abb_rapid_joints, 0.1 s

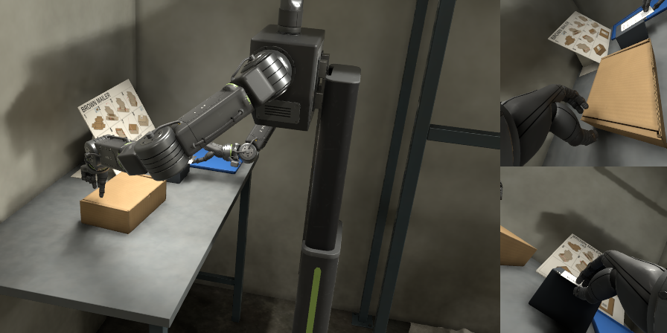R joints 2 59 -70 93 -95 -62 156, 392 -284 939, 76 20 -62, 63 0 78, 6, tips 13 30 105, 18 47 105, 3 49 105, -10 48 103, -23 51 92. L joints 50 47 -74 89 74 -34 -16, 538 151 993, 6 -7 -100, -63 77 -9, 39, tips 13 -14 105, 20 -65 105, 5 -65 105, -8 -34 56, -18 -33 50. Torso joints 930. Base. Camera -125 1455 1699, 16 -91 -39, -98 -20 7
T_ROB_R: MoveAbsJ [2.4,59.4,-69.9,93.2,-95.1,-61.8,156.1], vmax, fine, tool0;
T_ROB_R: g_MoveTo 5.7;
T_ROB_R: Set_thumb [13.0,30.0,104.6];
T_ROB_R: Set_index [17.5,47.4,105.4];
T_ROB_R: Set_middle [3.5,49.1,105.3];
T_ROB_R: Set_ring [-10.4,48.3,102.7];
T_ROB_R: Set_little [-23.1,51.0,91.7];
T_ROB_L: MoveAbsJ [49.8,46.8,-74.4,89.2,73.7,-33.7,-15.6], vmax, fine, tool0;
T_ROB_L: g_MoveTo 39.0;
T_ROB_L: Set_thumb [12.6,-13.6,104.5];
T_ROB_L: Set_index [19.9,-65.1,105.2];
T_ROB_L: Set_middle [5.3,-65.2,105.4];
T_ROB_L: Set_ring [-8.2,-33.8,55.7];
T_ROB_L: Set_little [-17.8,-32.7,50.4];
Set_torso [930.3];
Set_base [0.0,0.0,0.0];

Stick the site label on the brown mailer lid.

T_ROB_R: MoveAbsJ [2.4,59.4,-69.9,93.1,-95.1,-61.7,156.2], vmax, fine, tool0;
T_ROB_R: g_MoveTo 0.0;
T_ROB_R: Set_thumb [13.0,33.9,104.4];
T_ROB_R: Set_index [17.5,42.4,105.4];
T_ROB_R: Set_middle [3.5,46.6,104.9];
T_ROB_R: Set_ring [-10.4,45.0,102.2];
T_ROB_R: Set_little [-23.1,46.0,91.7];
T_ROB_L: MoveAbsJ [49.8,46.7,-74.4,89.1,73.7,-33.8,-15.6], vmax, fine, tool0;
T_ROB_L: g_MoveTo 39.3;
T_ROB_L: Set_thumb [12.8,-13.9,104.6];
T_ROB_L: Set_index [19.9,-65.0,105.2];
T_ROB_L: Set_middle [5.2,-65.3,105.4];
T_ROB_L: Set_ring [-8.2,-33.8,54.9];
T_ROB_L: Set_little [-17.6,-32.8,50.5];
Set_base [0.1,0.0,0.0];
